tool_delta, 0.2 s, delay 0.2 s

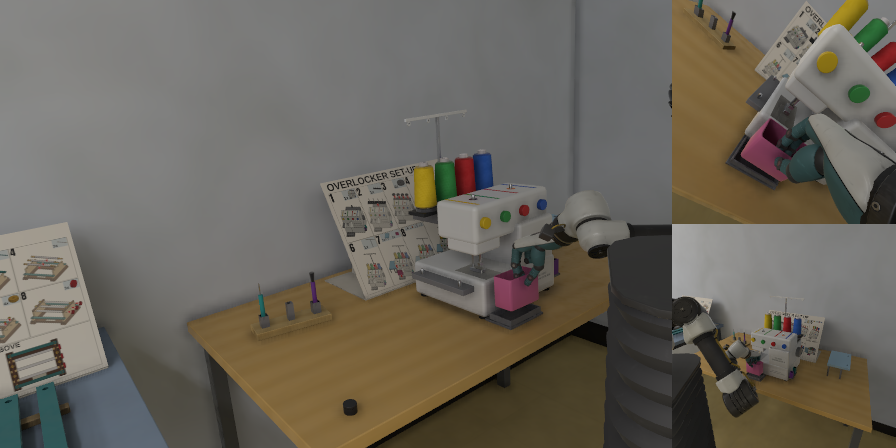R 392 450 1083, -9 99 14, -55 -17 82, 0, tips 15 40 124, 24 54 125, 6 53 125, -10 43 56, -22 41 51. Base. Camera 1277, -3 25 97, 99 10 0

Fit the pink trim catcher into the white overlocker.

R501499507499500500500t502517493i498491496m499490495r500500500l500500500 B500500500
